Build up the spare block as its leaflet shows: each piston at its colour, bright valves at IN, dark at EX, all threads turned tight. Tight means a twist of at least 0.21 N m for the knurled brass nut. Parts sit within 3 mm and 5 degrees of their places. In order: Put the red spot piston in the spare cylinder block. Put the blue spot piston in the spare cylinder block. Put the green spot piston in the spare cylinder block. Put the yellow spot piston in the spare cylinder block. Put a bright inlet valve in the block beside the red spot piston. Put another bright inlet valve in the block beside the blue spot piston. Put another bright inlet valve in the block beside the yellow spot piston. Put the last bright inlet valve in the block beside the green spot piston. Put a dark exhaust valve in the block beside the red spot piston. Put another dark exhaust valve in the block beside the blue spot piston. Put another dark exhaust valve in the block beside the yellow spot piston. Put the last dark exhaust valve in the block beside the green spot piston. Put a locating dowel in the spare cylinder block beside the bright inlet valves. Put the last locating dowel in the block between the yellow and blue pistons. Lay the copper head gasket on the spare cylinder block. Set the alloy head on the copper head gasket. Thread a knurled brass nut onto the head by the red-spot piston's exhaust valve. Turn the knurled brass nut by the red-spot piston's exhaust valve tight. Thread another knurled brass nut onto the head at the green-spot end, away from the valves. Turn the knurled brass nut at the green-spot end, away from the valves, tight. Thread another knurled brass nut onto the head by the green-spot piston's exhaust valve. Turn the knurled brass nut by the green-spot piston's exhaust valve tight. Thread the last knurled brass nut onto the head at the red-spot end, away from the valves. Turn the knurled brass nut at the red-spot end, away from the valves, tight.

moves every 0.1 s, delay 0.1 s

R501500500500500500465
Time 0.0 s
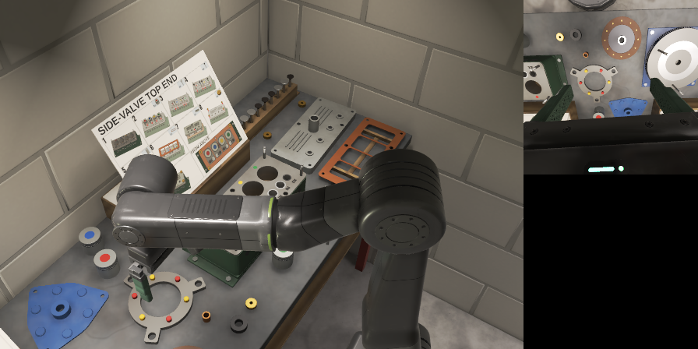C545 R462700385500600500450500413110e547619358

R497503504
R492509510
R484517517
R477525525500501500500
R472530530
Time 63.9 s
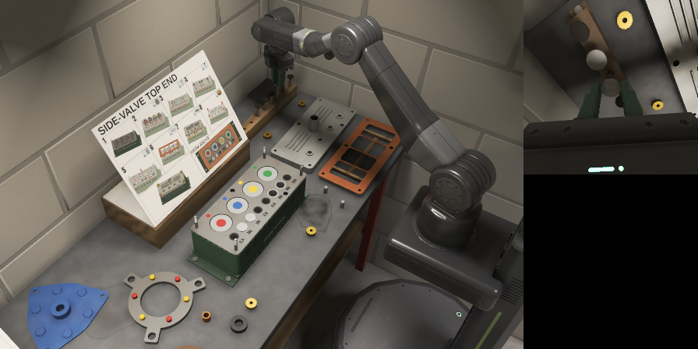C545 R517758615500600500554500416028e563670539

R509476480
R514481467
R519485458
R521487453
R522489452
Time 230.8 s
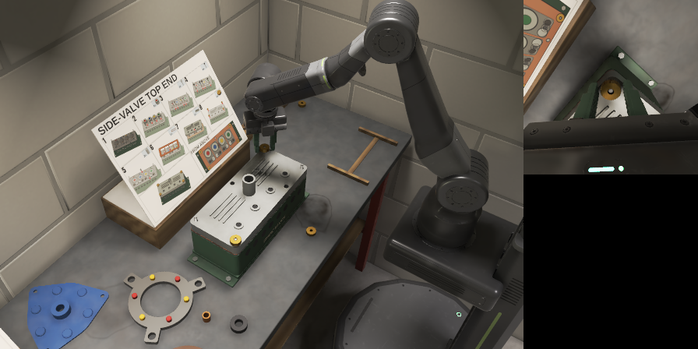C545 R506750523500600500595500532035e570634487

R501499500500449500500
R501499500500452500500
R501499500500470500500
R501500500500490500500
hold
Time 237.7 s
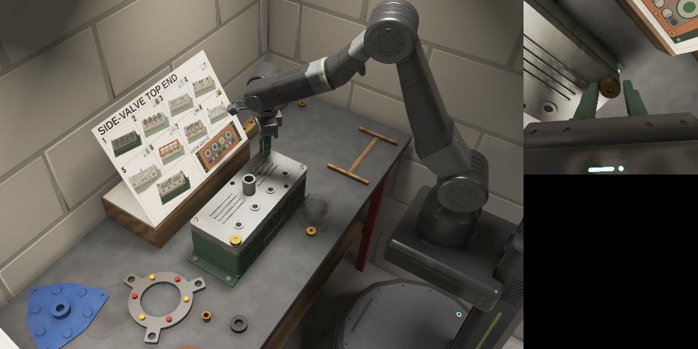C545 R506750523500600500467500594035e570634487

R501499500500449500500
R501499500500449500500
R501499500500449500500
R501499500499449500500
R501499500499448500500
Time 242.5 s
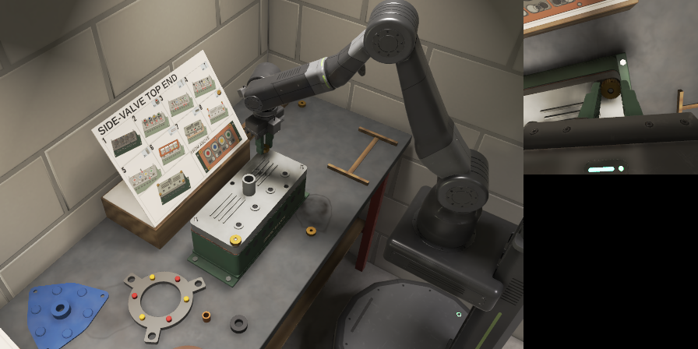C545 R506750523500600500573500568027e569634487

R501500500500552500500
R501500500500551500500
R501500500500551500500
R501500500500552500500
R501500500500552500500
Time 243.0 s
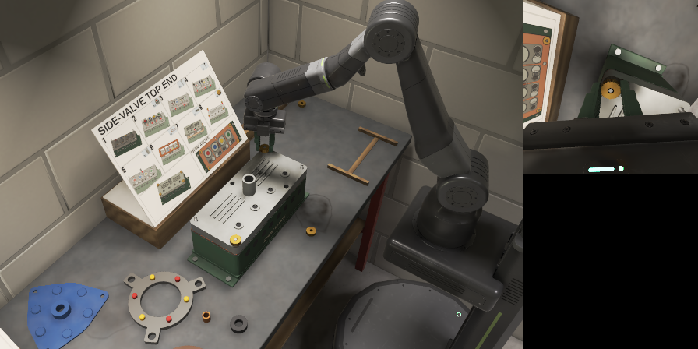C545 R506750523500600500597500477027e569634487

R501500500500551500500
R501500500500551500500
R501500500500552500500
R501500500500552500500
R501500500500551500500
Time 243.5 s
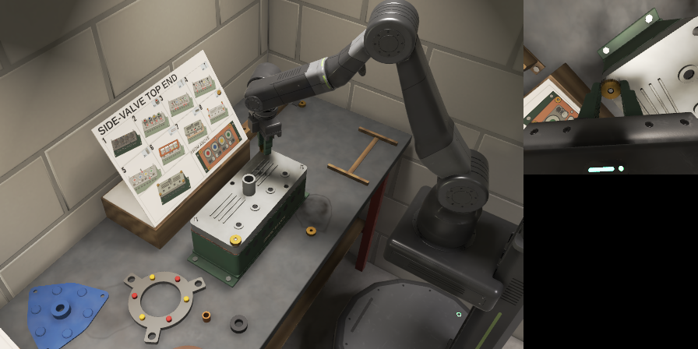C545 R506750523500600500535500406027e569634487

R501500500500551500500
R501500500500552500500
R501500500500552500500
R501500500500552500500
R501500500500552500500
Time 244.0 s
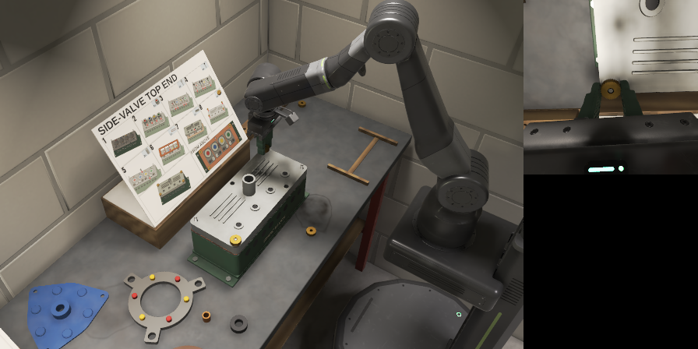C545 R506750523500600500441500419027e569634487

R501500500500551500500
R501500500500552500500
R501500500500553500500
R501500500500553500500
R501500499500548500500
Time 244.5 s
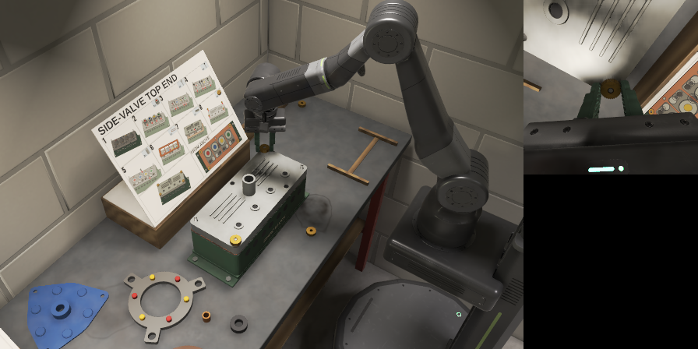C545 R506750523500600500400500504027e569635487

R501500499500530501500
R501499500500511501500
hold
hold
R501499500500501500517
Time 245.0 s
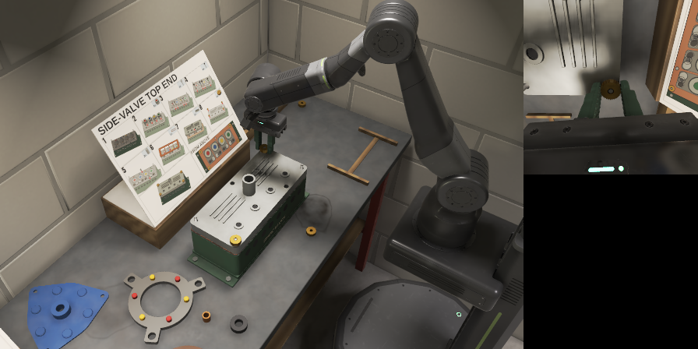C545 R506751523500600500412500547027e569635487

hold
hold
hold
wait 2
R501498500
R502491500
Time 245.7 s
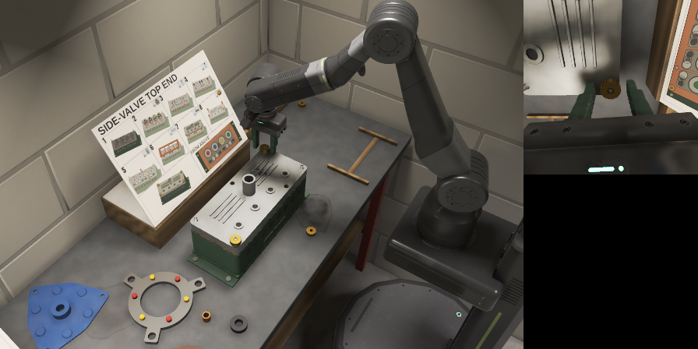C545 R506750523500600500412500548044e569635487

R503484503500499500500
R506484514500496500500
R509489525500492500500
R512497532500487500500
R514504535500483500500
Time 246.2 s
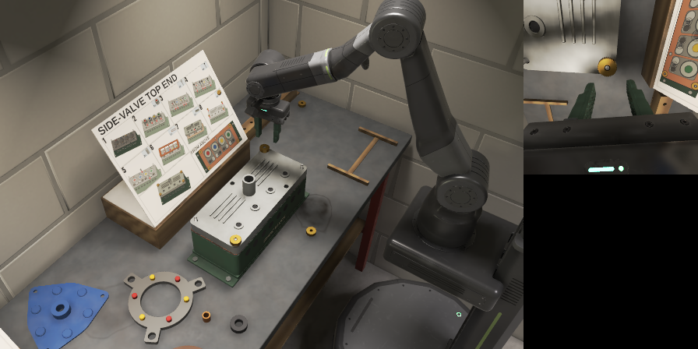C545 R508744531500600500408500540044e573633489

R514507536500482500500
R514508536501482500500
R514509536501482500500
R514510535500482500500
R513509535500483500500
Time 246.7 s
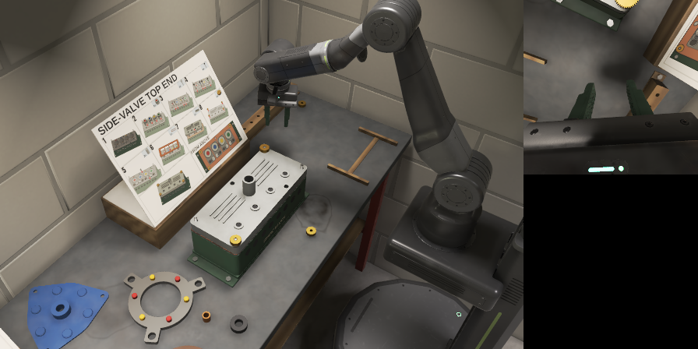C545 R515749551500600500400500506044e572636500

R513509536501483500500
R513509536501482500500
R514510535500482500500
R513509535500482500500
R513509535500482500500
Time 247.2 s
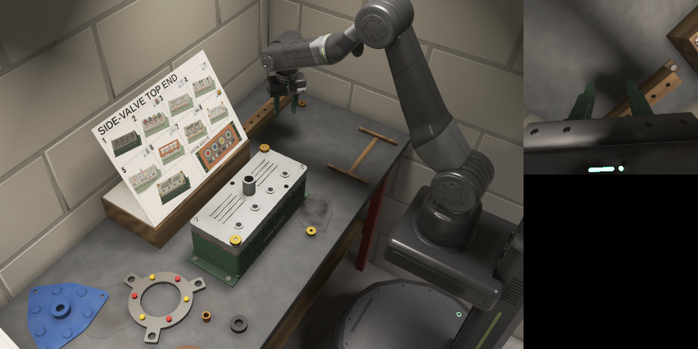C545 R522755571500600499404500473044e571642512

R513509535501482500500
R514509535501482500500
R514509535500482500500
R513509535500483500500
R513510535501483500500
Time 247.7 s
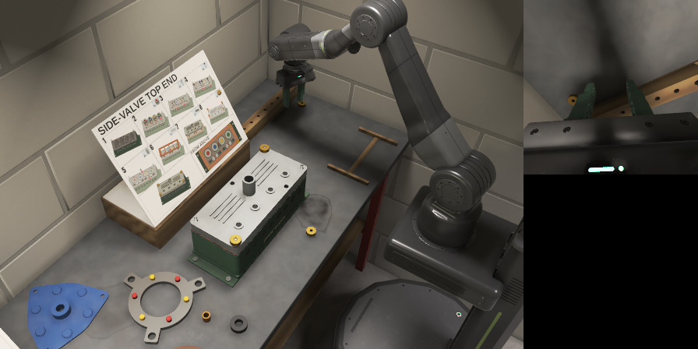C545 R529760591500600499419500442044e571649525

R513510535501482500500
R513510535500482500500
R513511535500482500500
R512514533501483500500
R511517530501485500500
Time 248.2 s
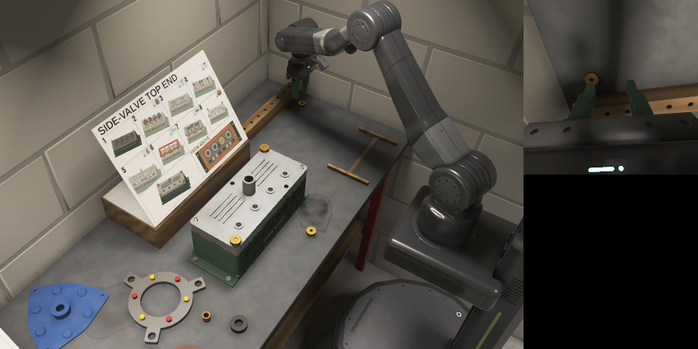C545 R536767611500600499443500418044e572660538

R508518521500490500500
R505516511
R502508504501499500500
R500501500
hold
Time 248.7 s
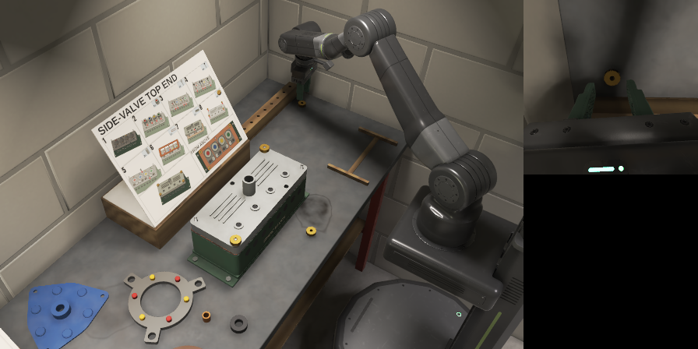C545 R539774620501600500454500411044e572670546

hold
hold
hold
R500499498
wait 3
R500505498
R500511498
R500517498
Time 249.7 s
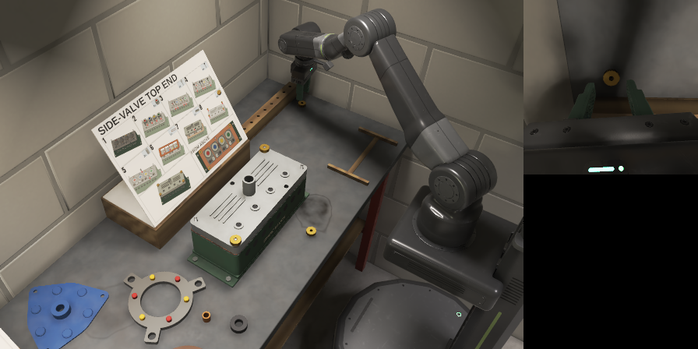C545 R539775619501600500454500411044e572670546

R500519499
R500517499
R500512499
R500505498
R501501498
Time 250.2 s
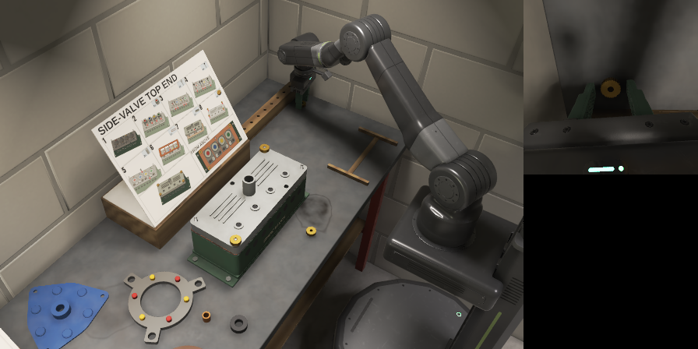C545 R539784619501600500454500411044e570675548

hold
hold
R500499499500500501460
R500499499500500501460
R500499499500500500460
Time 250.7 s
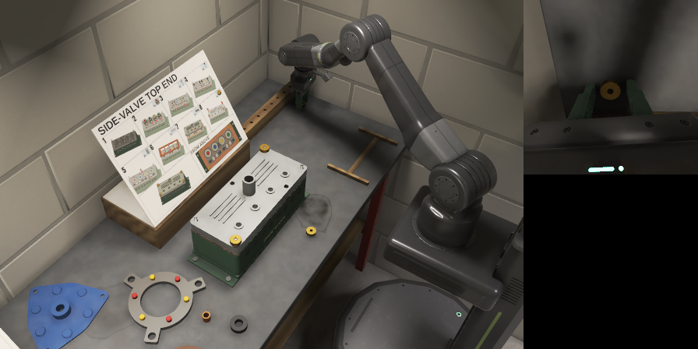C545 R539785619500600500454500411044e570675548

hold
R500499499500500500468
hold
R500497498
R500491496
R500483491500498500500
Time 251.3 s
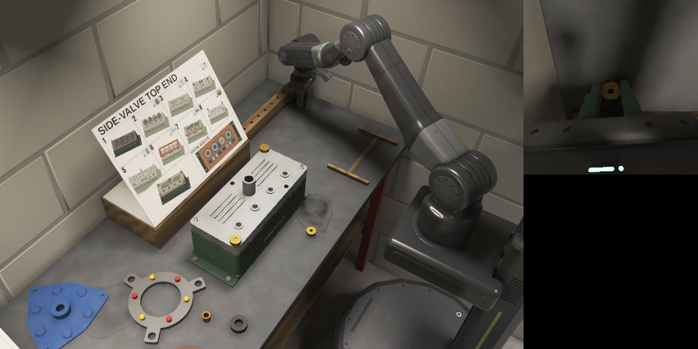C545 R539785619500600500454500411027e570675548

R499479479500493500500
R498479468500488500500
R498481462501485500500
R498484461500483500500
R497485461500482500500
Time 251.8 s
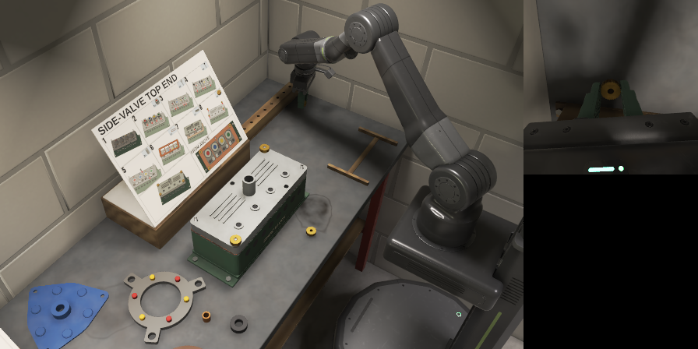C545 R538775606500600500468500405027e571662539

R497486462500482500500
R498485461500482499500
R498485461499482500500
R498485462499482500500
R498486462500482500500
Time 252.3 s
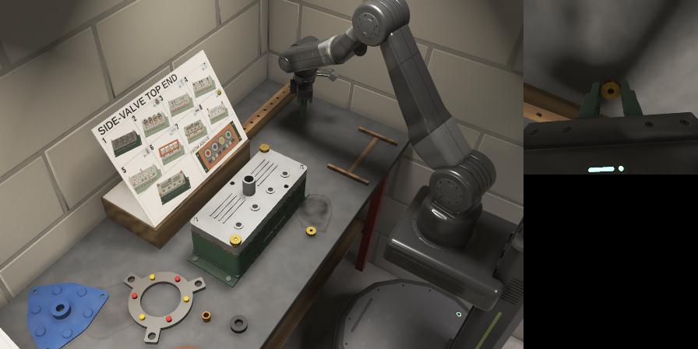C545 R537768585500600500503500400027e573648525

R497486461500483500500
R498485461500483500500
R498485462500482500500
R498485462500482500500
R498486462499482500500
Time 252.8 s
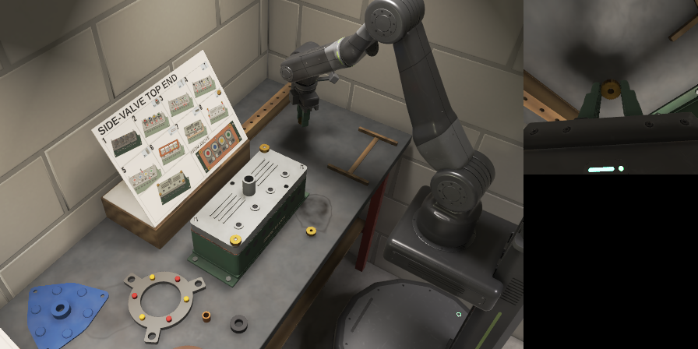C545 R535760564500600501536501407027e576638510

R498486462499482500500
R498486462500482500500
R498485462500483500500
R498485462500483500500
R498486462499482500500
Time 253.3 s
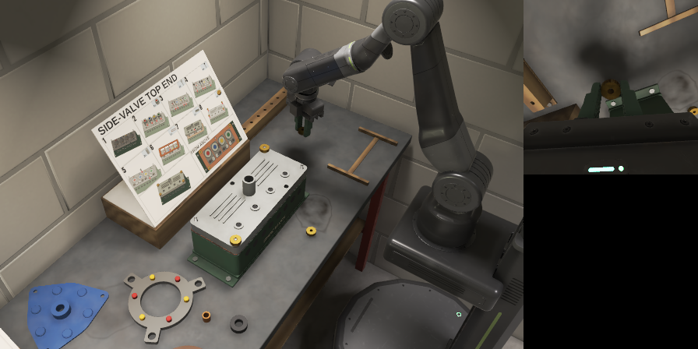C545 R534752544500600501566500425027e582630496

R498486462499482500500
R498486462500482500500
R498486462500482500500
R498487461499483500500
R498490461499484500500
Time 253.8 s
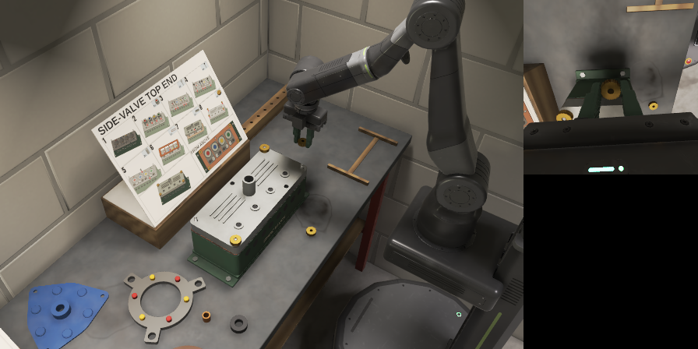C545 R532745523500600501587500451027e590624484

R498495463500486500500
R499502473500491500500
R500508484
R500506493
R500502498
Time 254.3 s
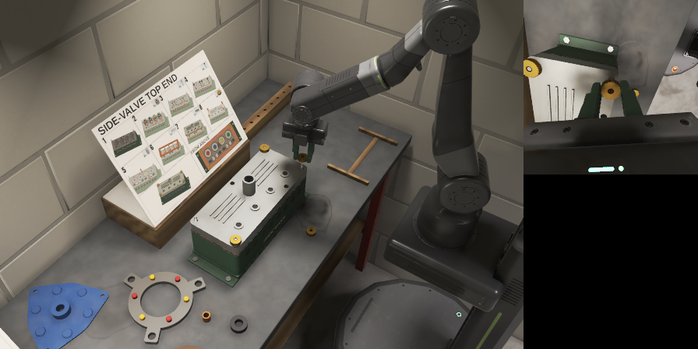C545 R531744506500600500596500470027e593622477

hold
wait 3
R501499501
R502500502
hold
hold
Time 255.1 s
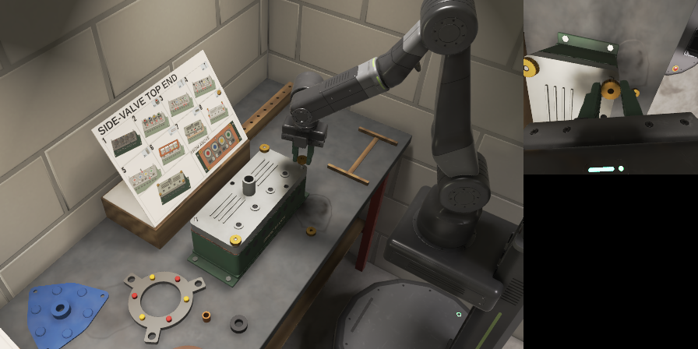C545 R531745506500600500595500470027e592622477

hold
R500505500
R500510500
R500510500
R501508499500503500500
R501505500500522500500
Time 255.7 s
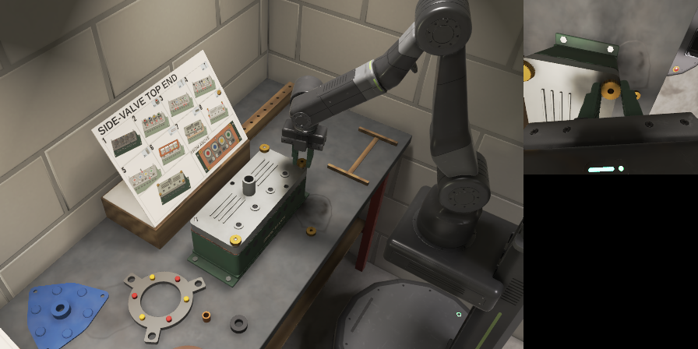C545 R531748506500600500595500470027e590623478

R500501500500542501500
R500501500500551501500
R500501500500553500500
R500501500500553500500
R500501500500553500500
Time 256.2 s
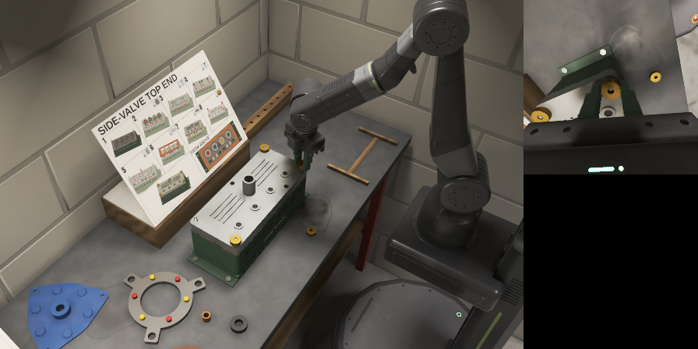C545 R531749506500600500552500415027e589624478

R500501500500553500500
R500501500500553500500
R500501500500553500500
R500501500500553500500
R500501500500553500500
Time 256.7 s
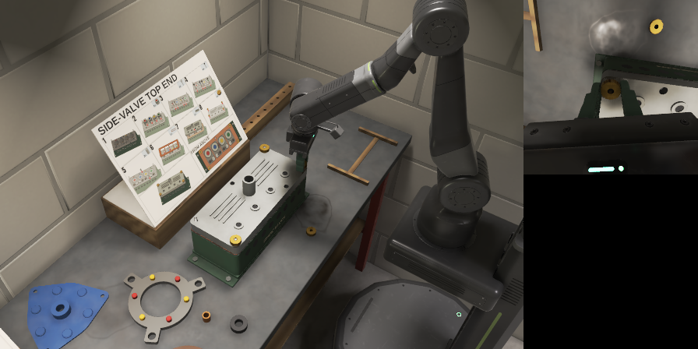C545 R531749506500600500456500410027e589624478

R500501500500553500500
R500501500500553500500
R500501500500553500500
R501500500500553500500
R501500500500554500500
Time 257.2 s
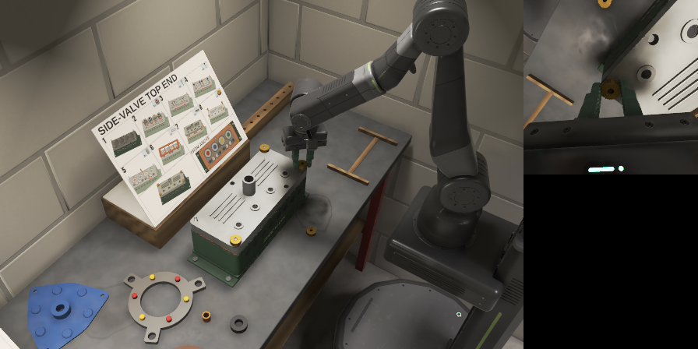C545 R531749506500600500401500488027e589624478

R501500500500553500500
R501500500500552500500
R501500500500553500500
R501500500500553500500
R501500500500552500500
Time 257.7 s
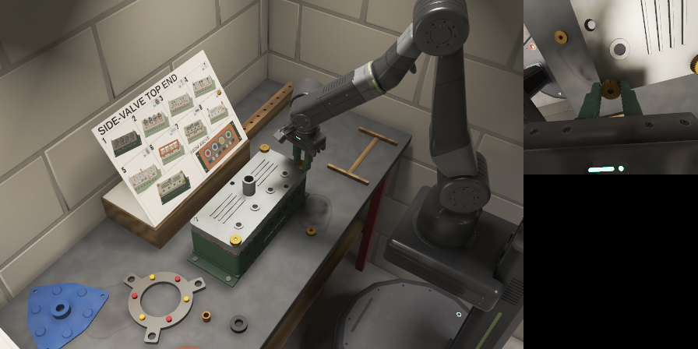C545 R531749506500600500437500578027e589624478

R501500500500549500500
R501500500500530500500
R501500500500510500500
hold
hold
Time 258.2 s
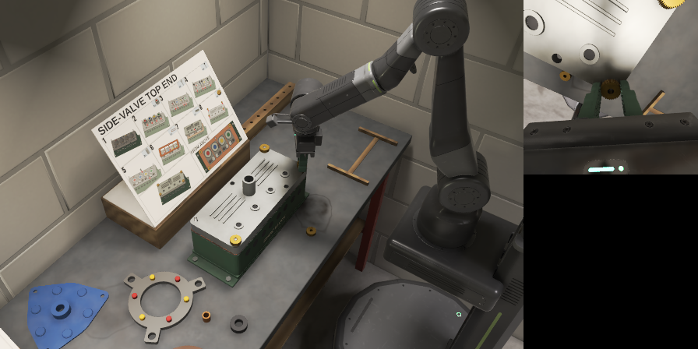C545 R531749506500600500498500600027e589624478

R501500500500500500510
R501500500500500500508
hold
hold
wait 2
R500500500500497500500
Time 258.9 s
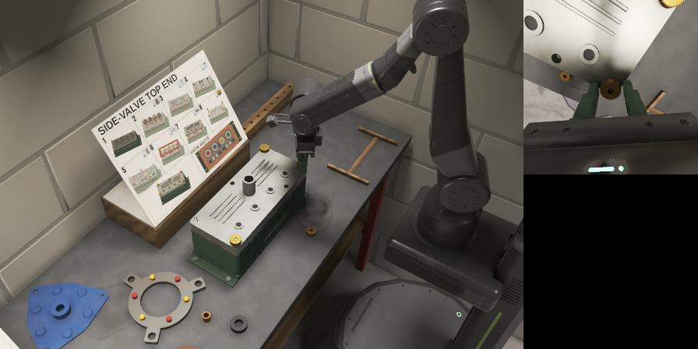C545 R531750506500600500498500600035e589624478

R500500500500479500500
R501499500500459500500
R501499500500450500500
R501499500500449500500
R501500500500449500500
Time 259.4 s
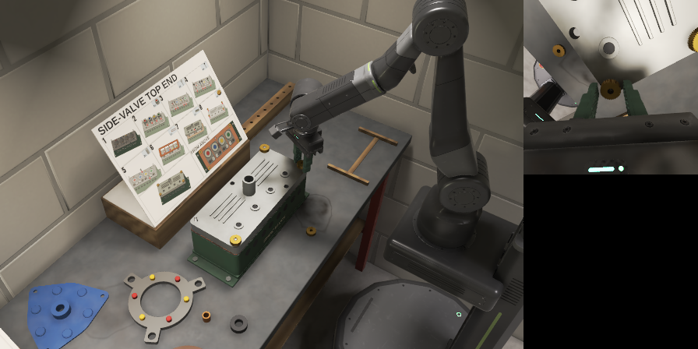C545 R531750506500600500441500581035e589624478

R501500500500449500500
R501499500500449500500
R500499500500449500500
R500499500500448500500
R501500500500448500500
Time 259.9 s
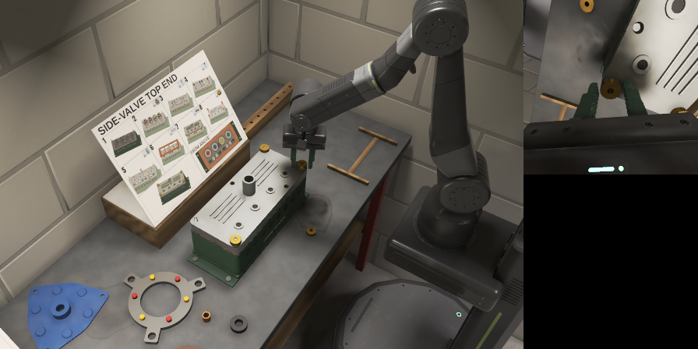C545 R531750506500600500400500497035e589624478

R501499500500449500500
R501499500500449500500
R501499500500449500500
R501500500500449500500
R501500500500449500500
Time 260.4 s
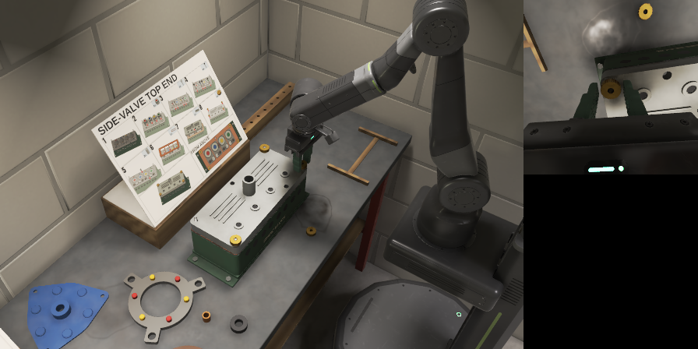C545 R531749506500600500447500415035e589624478

R501500500500449500500
R501499500500449500500
R501499500500449500500
R500499500500449500500
R500499500500449500500
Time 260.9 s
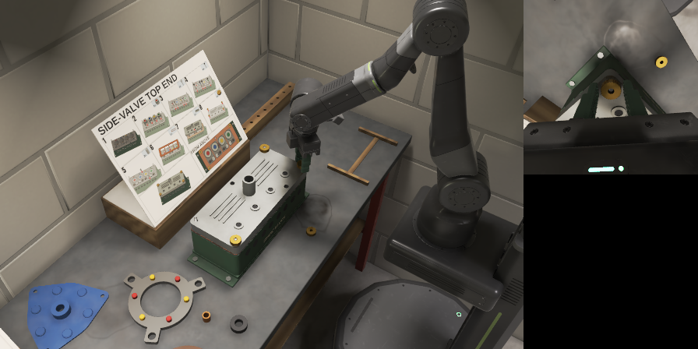C545 R531749506500600500541500409035e589624478

R501500500500448500500
R501500500500448500500
R501499500500449500500
R501499500500449500500
R501499500500449501500
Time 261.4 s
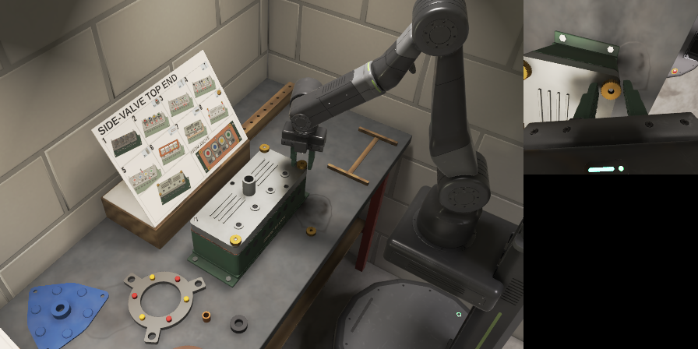C545 R531749506500600500599500483035e589624478

R501500500500449501500
R501500500500449500500
R500499500500449500500
R500499499500449500500
R501499500500452500500
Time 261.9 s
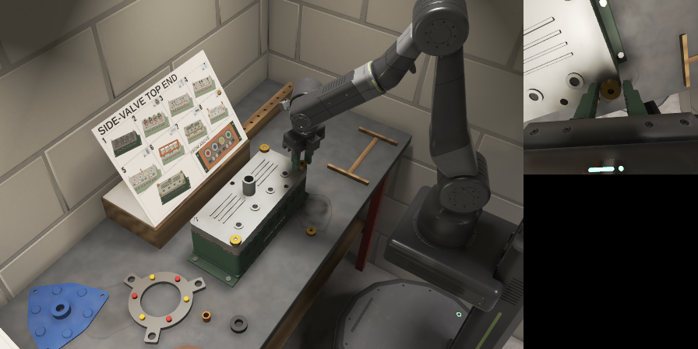C545 R531749506500600500570500572035e589624478

R501500500500470500500
hold
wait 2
R501499500500500500465
hold
hold
